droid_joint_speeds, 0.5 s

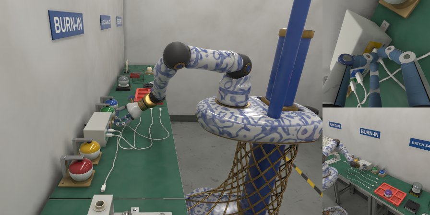R joints -33 75 -47 121 -15 -64 -128, 612 -65 49, 82 1 -57, -57 -1 -82, 4, tips 0 -4 141, 13 2 144, -13 2 144. Torso joints 579. Base. Camera 441 946 535, -5 -93 -37, -100 4 4

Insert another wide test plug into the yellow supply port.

[0.01, 0.00, 0.00, -0.03, -0.01, 0.02, 0.01, 1.00, 0.000, 0.000, 0.000, -0.003, -0.001, -0.003, 0.002, -0.001, -0.001, 0.000, 0.000, 0.000, 0.000]
